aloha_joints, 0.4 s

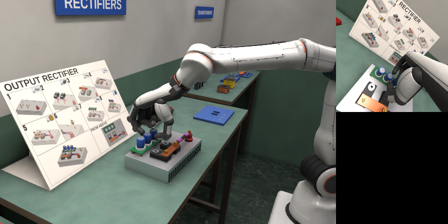R joints -31 -1 99 -39 60 23, 576 253 72, 0 0 -100, 100 2 0, 20, tips 24 37 155, 24 96 156, 9 62 105, -14 58 93, -31 55 84. Torso joints 256. Base. Camera 155 950 476, 43 -83 -36, -87 -48 6
[-0.541, -0.015, 1.721, -0.679, 1.048, 0.402, 0.15, 0.024, 0.037, 0.155, 0.024, 0.096, 0.156, 0.009, 0.062, 0.105, -0.014, 0.058, 0.093, -0.031, 0.055, 0.084, 0.256, 0.000, 0.000, 0.000]

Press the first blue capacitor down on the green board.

[-0.504, -0.045, 1.756, -0.645, 1.014, 0.365, 0.14, 0.024, 0.037, 0.155, 0.024, 0.095, 0.156, 0.009, 0.062, 0.105, -0.014, 0.058, 0.093, -0.030, 0.055, 0.084, 0.256, 0.000, 0.000, 0.000]
